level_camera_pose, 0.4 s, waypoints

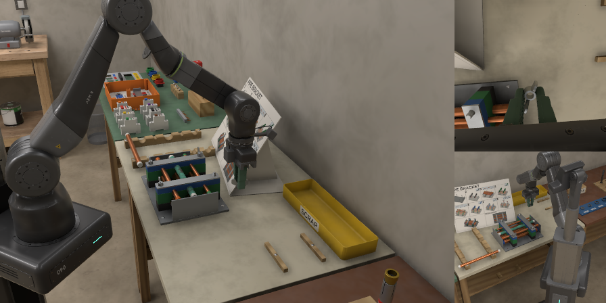R 46 607 1018, 0 100 0, 36 1 -93, 17. Base. Camera 724, 1 45 89, 100 -2 0
R511652505500600500536501407017 B500500500

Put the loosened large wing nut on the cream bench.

R516670500500600500536500407001
